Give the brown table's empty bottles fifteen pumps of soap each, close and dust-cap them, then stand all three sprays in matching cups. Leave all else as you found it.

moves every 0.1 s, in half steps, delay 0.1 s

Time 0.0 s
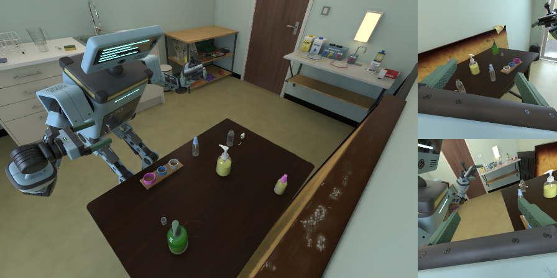C541 R411615393565508576575514435110e337674372 L491613504507507401408539496110e456667599

hold
R500496500 L500496500
R500486500e493484498 L500486500e497476512
R498472501e489468498 L498472501e493458518
R498460501499500498500e489456498 L498460501e493446518
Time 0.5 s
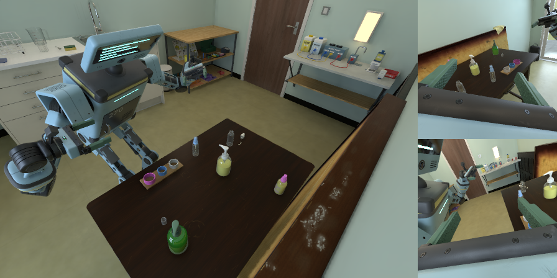C541 R411611393565507576575514435110e336670371 L490609504507507401408539496110e455662601

R500452500e491450494 L498452501499500498500e498440514
R500450500e492448493 L500450500e501440514
R498454501e495452496 L500452500e500446510
R498460501e496458501 L500458500e498452507
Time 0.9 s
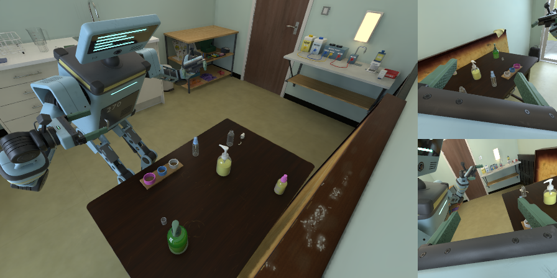C541 R411601393564507576575513435110e335659370 L490599504507507400408540496110e455649604

R500458500e496456501 L500458500e496452505
R500458500e496454501 L500458500e496452505
R500458500e496454501 L498456501e496452505
R500458500499500498500e497456502 L498458501e496452505
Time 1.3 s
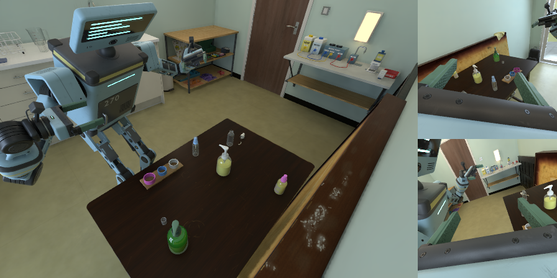C541 R411591393564507576575513435110e334649370 L490589504507506400408540496110e455638605

R500458500e495456504 L498458501499500498500e494452505
R500462500e495456506 L500462500e492456503
R500458500e494452505 L500458500e494450505
R499460498e492454506 L500460500e492452503
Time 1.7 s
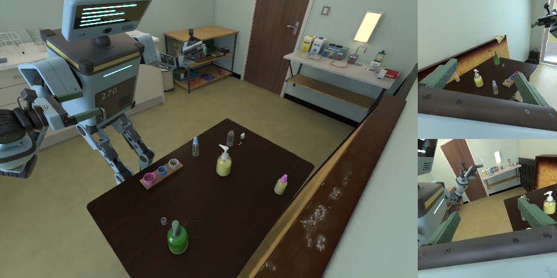C541 R411582393564507576575512435110e333639371 L490580504507506400409541496110e453628606

R500462500e490454507 L500464500e491452504
R502470499501500502500e490456510 L502470499501500502500e488454504
R503482498e486464515 L503482498e485460503
R503496498501500502500e488478511 L505498496502500503500e490478503
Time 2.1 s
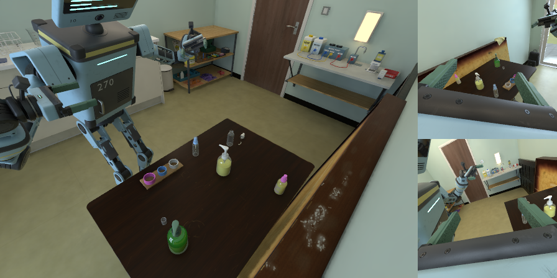C541 R411575393564507576575513435110e330630373 L490573504507506400408540496110e451618607

R504504499500500503500 L504508499e497494502
R503504500
hold
R497494500
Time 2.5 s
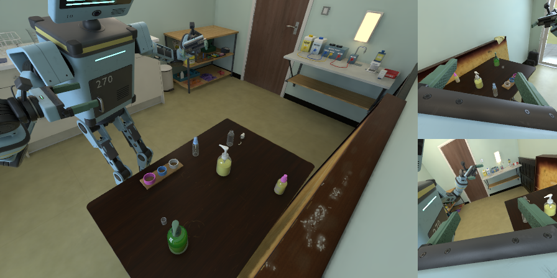C541 R411576393564508576575514435110e330629373 L491574504507507401408539496110e450617607

hold
B500501499
B501503498
B502507497
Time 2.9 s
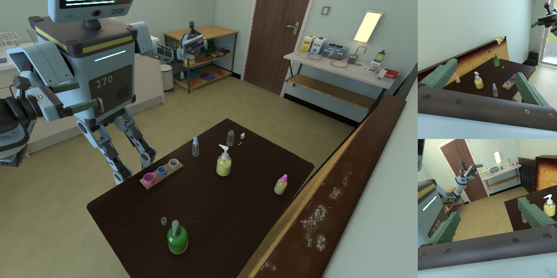C541 R411576393565508576575514435110e330629374 L491574504507507401408539496110e451617608

B504510495
B505513493
B506516491
B506519490
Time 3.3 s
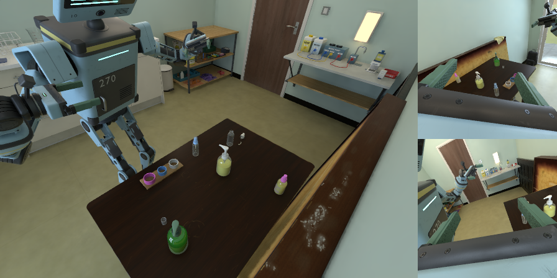C541 R413576396566508575574514434110e331629378 L495574505505507400408539498110e457617610

B507522489
B509525487
B510527485
B510529484
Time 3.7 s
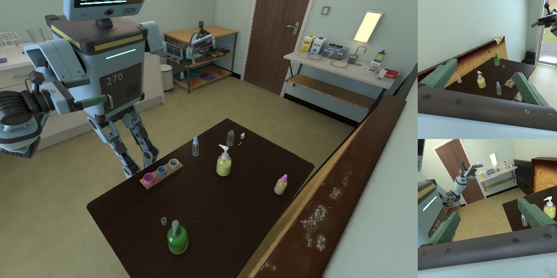C541 R418576402569508572571514431110e335629387 L504574508501507400408539502110e470617614

B511531484
B512533483
B512534482
L502500499 B512536480
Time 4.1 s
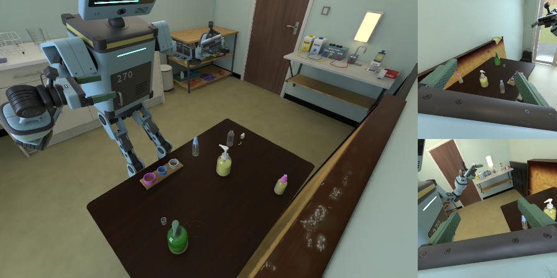C541 R424576409573508568567514427110e340629399 L515574510496507400408539507110e487617618

B513537480
B514538480
B514538480
B514539479
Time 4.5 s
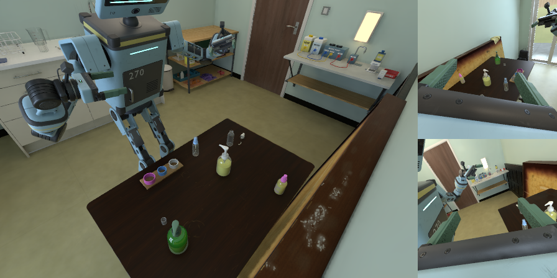C541 R431576418577508564562514423110e347629413 L529574513490507401409539512110e507617622

B514539479
B514538479
B513538480
B513538480
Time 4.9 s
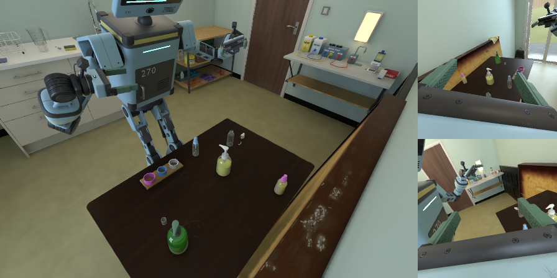C541 R439576425581508559557514419110e355629426 L542574514483507402410539518110e528617625

B513537480
B513535481
B512534482
B511532483
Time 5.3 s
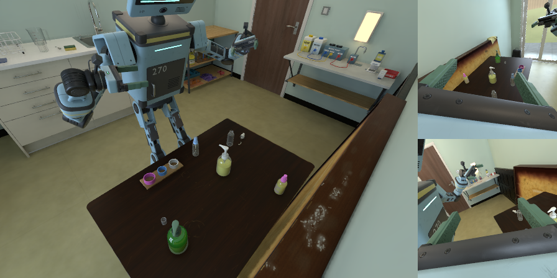C541 R447576432584508554553514416110e363629438 L556574515478507403411539523110e547617626

B511530484
B510528485
B509526486
B508524487
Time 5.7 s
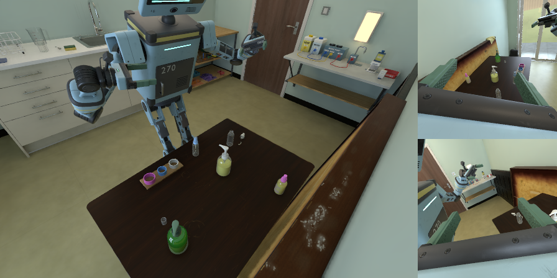C541 R454576438586508550549514414110e370629447 L566574515473507404412539528110e563617626

B507521489
B506518490
B505515492
B504512494
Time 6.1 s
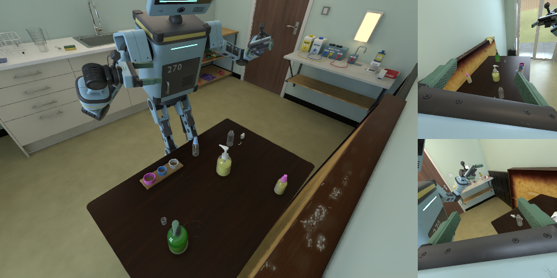C541 R458576441588508547546514412110e375629453 L573574515470507405413539530110e573617626

B503509495
B502506497
hold
hold
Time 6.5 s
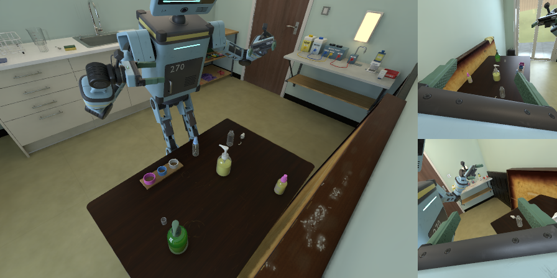C541 R460576442588508546545514412110e377629454 L575574515469507405413539531110e576617626

hold
R503514498500502500460 L491508491504502499460
R510532497498506501460 L484520482506502498460
R518556494497512502460 L471536467512504496460
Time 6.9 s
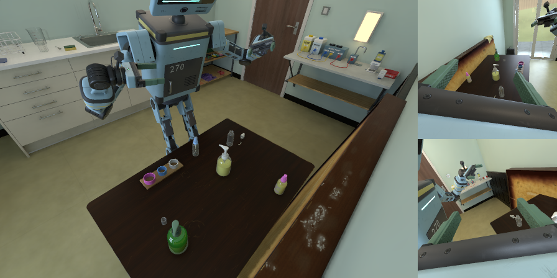C541 R461579442589508545543513411093e377631456 L573576513468510406414539533091e577616626

R524580492496516505463 L457548452518506494460
R530602490495518506500 L446562440522508494463e527484453
R536616489495522506500 L439572433527510493500e525502430
R538620487495524506500 L437574430529510492500e521514410
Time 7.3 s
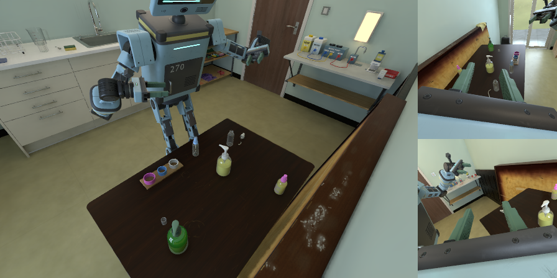C541 R467600439594513532530512405056e376641468 L562589500464526411418536544040e582614616

R536622489493524508500 L435572428527510490500
R533622488493524508500 L435574431527510493500
R533622488493524508500 L435574431527510493500
R535620487493522508500e521536566 L438574431529510492500
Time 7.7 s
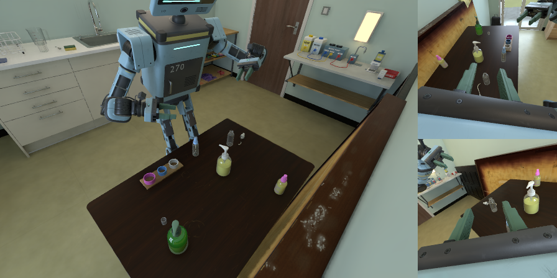C541 R475626437597518513512508401056e377649483 L548605485459546421424530557040e584618594

R536620489493522508500 L438572431527510490500
R535620490495524506500 L438572431526510491500
R532620489495524506500 L437572434527510493500
R527604490495520506500 L445562441524510492500
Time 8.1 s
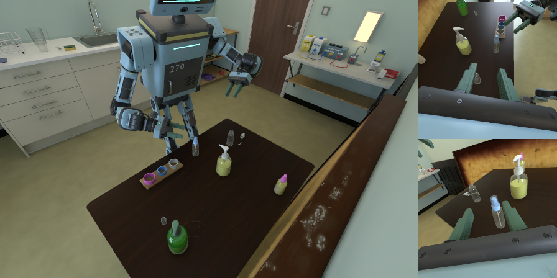C541 R482652434597523495495503400056e383656496 L534621470457564436431522569040e580620571

R526590491495518506500 L452552448520508493500
R518566494496514505500e527514530 L466538463514504495500
R510540497498508504500e520510520 L480524480510502497500
R504518499 L491510491
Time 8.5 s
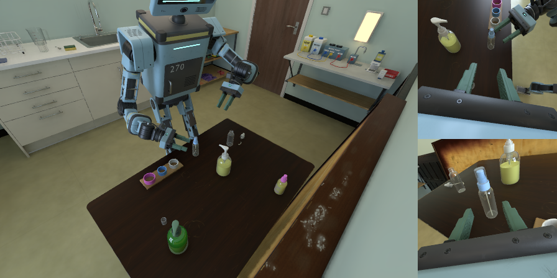C541 R487667433595526485484500401056e389659503 L526630461457572446435516574040e574620558

hold
R500500500
hold
R503500500
R510502497
R521504495
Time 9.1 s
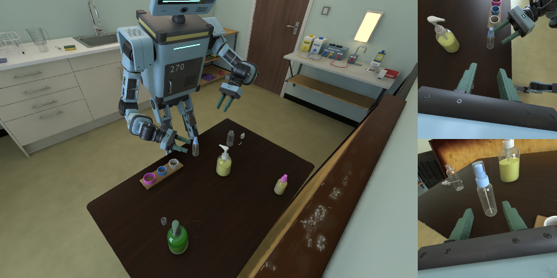C541 R487668432595526485484500401056e390659502 L526631461457573446435515574040e574620557

R534506492
R546508491
R546508491
R537508493
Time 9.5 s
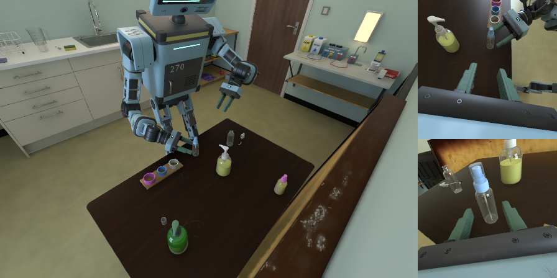C541 R495669431595526485484500401056e397660499 L526631461457573446435515574040e574620557

R525508497
R516504498
hold
hold
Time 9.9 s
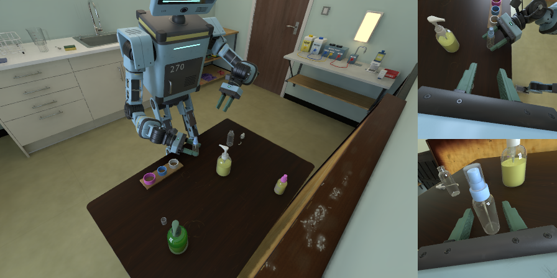C541 R500671430595526485484500401056e400661498 L526631461457573446435515574040e574620557

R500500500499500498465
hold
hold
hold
